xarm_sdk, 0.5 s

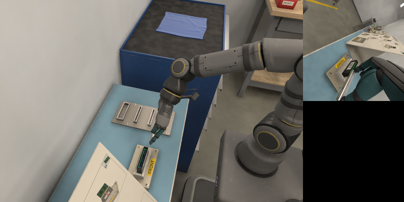R 417 90 93, 34 2 -94, -7 100 0, 50, tips 12 -4 105, 13 81 106, 6 37 53. Camera 324 492 662, 18 -67 -72, -95 -31 4
arm.set_servo_cartesian([417.3, 89.8, 92.6, 180.0, 19.9, -176.2])
arm.set_gripper_position(531)
arm.move_thumb(12.4, -3.7, 104.7)
arm.move_index(12.5, 81.0, 106.2)
arm.move_middle(5.6, 37.4, 52.9)

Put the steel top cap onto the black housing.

arm.set_servo_cartesian([426.1, 173.7, 81.2, 179.5, 20.1, -176.8])
arm.set_gripper_position(368)
arm.move_thumb(12.7, 3.6, 106.0)
arm.move_index(12.7, 73.9, 107.7)
arm.move_middle(5.6, 37.4, 52.8)
